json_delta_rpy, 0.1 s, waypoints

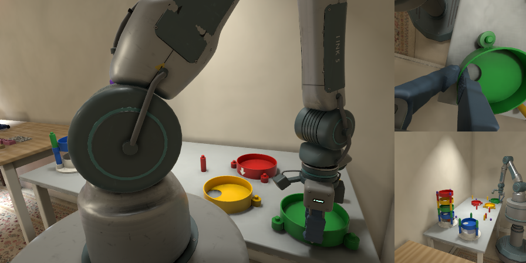R 278 -262 29, 0 0 -100, 100 -1 0, 4. Base. Camera -179 -224 397, 86 43 -28, 43 -90 -6

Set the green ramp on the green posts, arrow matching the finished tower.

{"arm": {"position": {"x": 15.8, "y": 31.0, "z": 45.4}, "rotation": {"roll": 0.3, "pitch": 0.3, "yaw": 0.3}, "grip": 0.00}, "base": {"forward": 0.0, "left": -1.2, "turn_left": 0.0}}
